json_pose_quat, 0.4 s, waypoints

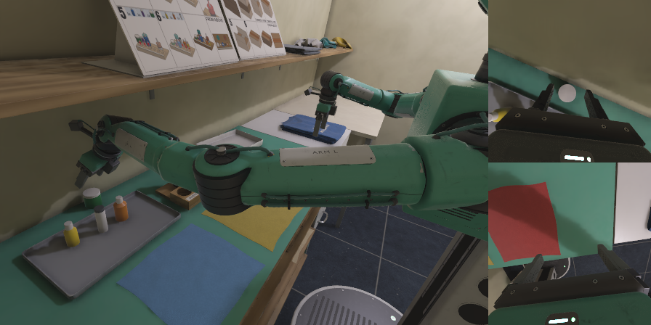R 446 -367 163, 0 0 -100, 0 -100 0, 110. L 909 382 101, 55 14 -82, 24 -97 0, 62. Base. Camera 237 743 546, 39 -79 -48, -86 -49 10
{"right": {"position": [0.446, -0.367, 0.163], "rotation": [0.001, -1.000, 0.000, 0.001], "gripper": 0.110}, "left": {"position": [0.909, 0.382, 0.101], "rotation": [0.037, -0.947, -0.114, -0.297], "gripper": 0.062}, "base": [0.000, 0.000, 0.000]}

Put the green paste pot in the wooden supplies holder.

{"left": {"position": [0.916, 0.385, 0.069], "rotation": [0.037, -0.947, -0.115, -0.297]}}
